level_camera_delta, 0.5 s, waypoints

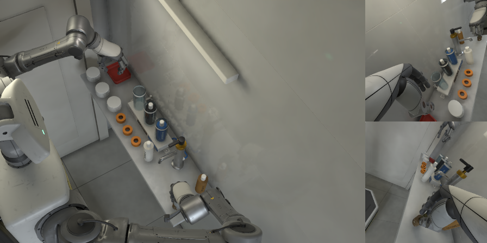R 103 1538 549, 0 100 0, -24 0 97, 7, tips 16 37 135, 27 59 136, 7 62 136, -11 44 64. L -160 1366 1014, 0 100 0, -100 0 0, 36, tips 14 -24 134, 25 -77 136, 7 -76 135, -11 -43 71. Base. Camera 1600, 7 86 50, 100 -8 0

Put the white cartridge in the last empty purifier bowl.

R514432480501529500534t497483499i499520499m500518499r500500506 L560519395499534500501t500500500i500500500m500501500r500500500 B500501500
